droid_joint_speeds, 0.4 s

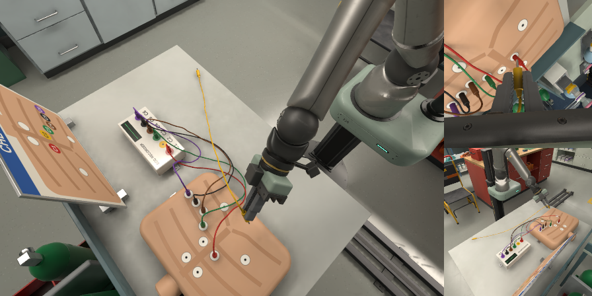R joints 41 29 40 117 -40 -1 65, 627 -18 180, 67 19 -72, 38 74 56, 11. Torso joints 533. Camera 766 24 741, -32 -32 -89, -74 67 2

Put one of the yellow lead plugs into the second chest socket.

[-1.39, 0.12, -1.49, -0.55, -0.06, 0.11, -0.22, 1.00, 0.000]
